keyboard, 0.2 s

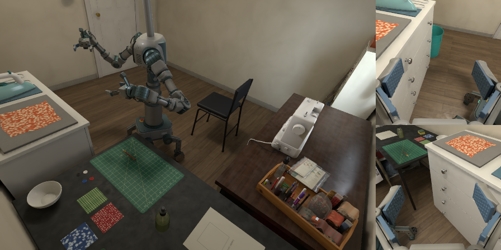R -722 546 1488, 21 21 -96, -98 0 -21, 96. L -371 579 1029, -84 21 50, 49 -7 87, 96. Base. Camera 864, 6 62 79, 99 -10 0

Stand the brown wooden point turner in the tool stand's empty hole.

L> a1 f1 s1 k1
